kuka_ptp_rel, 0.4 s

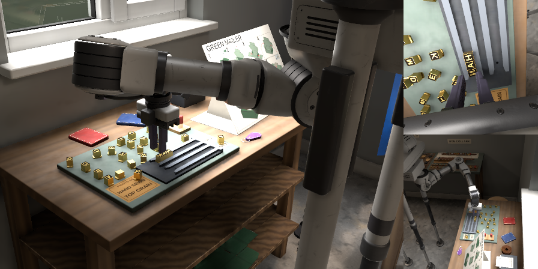R joints -54 99 104 118 89 73 25, 670 -21 72, 1 0 -100, -100 -4 -1, 21. Torso joints 608. Base. Camera -117 678 618, 60 -67 -44, -73 -68 3

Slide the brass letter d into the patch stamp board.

PTP_REL {A1 7.55, A2 -1.95, A3 -0.44, A4 -15.96, A5 -2.81, A6 1.83, A7 13.80}
